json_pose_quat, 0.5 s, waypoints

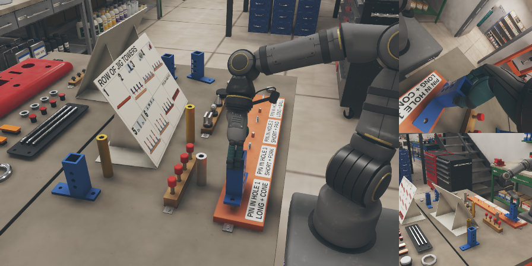R 315 -15 1025, 0 -1 -100, -1 100 -1, 34, tips 13 14 105, 17 61 105, 3 61 105. Base. Camera 220 637 1521, 23 -81 -54, -96 -27 0
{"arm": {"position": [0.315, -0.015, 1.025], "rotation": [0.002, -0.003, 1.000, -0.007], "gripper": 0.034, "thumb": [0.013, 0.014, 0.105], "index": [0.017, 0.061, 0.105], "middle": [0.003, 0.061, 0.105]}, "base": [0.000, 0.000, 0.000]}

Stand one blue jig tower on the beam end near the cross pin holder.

{"arm": {"position": [0.315, -0.015, 1.013], "rotation": [0.003, -0.003, 1.000, -0.006], "gripper": 0.020, "thumb": [0.015, 0.045, 0.095], "index": [0.017, 0.041, 0.099], "middle": [0.004, 0.049, 0.101]}}
